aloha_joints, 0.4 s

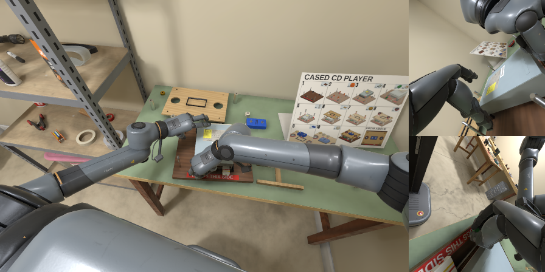R joints 66 27 -88 100 92 -44 -62, 394 129 875, 16 12 -98, -68 73 -2, 7, tips 19 35 122, 24 54 123, 6 62 125, -13 38 59. L joints -7 54 -27 102 -33 12 56, 533 212 932, 59 -22 -78, -48 68 -55, 96, tips 17 13 122, 29 -105 124, 6 -107 125, -13 -40 67. Torso joints 747. Base. Camera 119 25 1494, 57 20 -80, 34 -94 0
[-0.120, 0.948, -0.476, 1.784, -0.573, 0.216, 0.979, 1.00, 0.017, 0.013, 0.122, 0.029, -0.105, 0.124, 0.006, -0.107, 0.125, -0.013, -0.040, 0.067, 1.156, 0.479, -1.532, 1.740, 1.608, -0.766, -1.076, 0.07, 0.019, 0.035, 0.122, 0.024, 0.054, 0.123, 0.006, 0.062, 0.125, -0.013, 0.038, 0.059, 0.747, 0.000, 0.000, 0.000]

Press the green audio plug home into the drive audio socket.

[-0.120, 0.948, -0.476, 1.784, -0.573, 0.216, 0.979, 1.00, 0.017, 0.013, 0.122, 0.029, -0.106, 0.124, 0.006, -0.107, 0.125, -0.013, -0.040, 0.067, 1.155, 0.483, -1.535, 1.749, 1.600, -0.763, -1.068, 0.00, 0.019, 0.038, 0.121, 0.025, 0.053, 0.123, 0.006, 0.057, 0.123, -0.013, 0.037, 0.060, 0.747, 0.000, 0.000, 0.000]
